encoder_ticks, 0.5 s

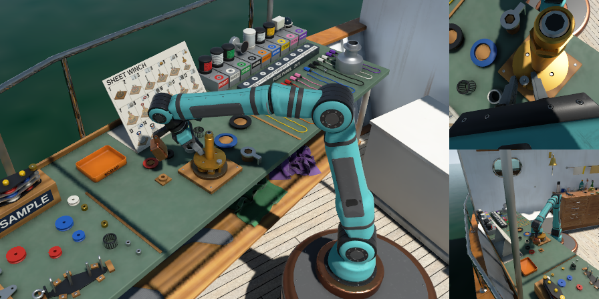R joints -43 12 91 -12 106 -23, 532 382 87, -21 -48 -85, -92 40 0, 28. Base. Camera -597 1037 1168, 64 -43 -64, -56 -83 0
1554,2182,3088,1908,3255,1784,28,0,0,2048

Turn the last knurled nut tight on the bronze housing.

1505,2144,3139,1774,3154,1501,28,0,0,2048
